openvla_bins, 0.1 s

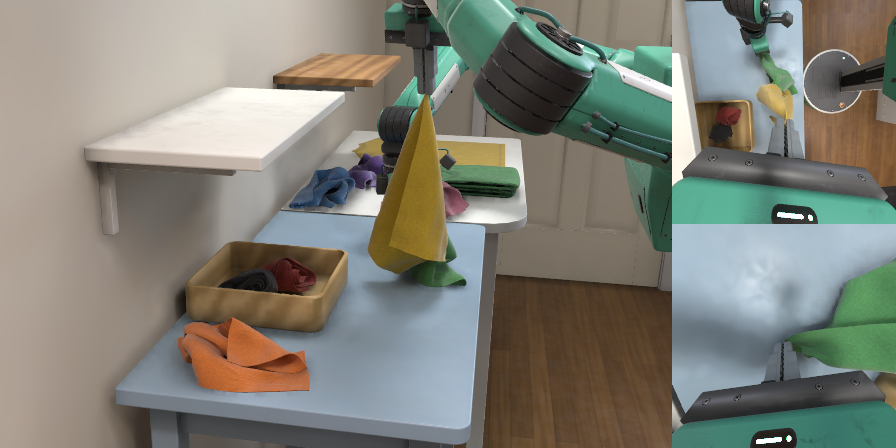R 121 16 1567, -1 97 23, 3 23 -97, 2. L 140 -215 1244, 9 84 53, 92 14 -38, 2. Base. Camera 1328, 1 -95 -31

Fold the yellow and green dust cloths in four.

129 126 129 126 132 129 13 127 132 121 127 133 130 13 128 128 128
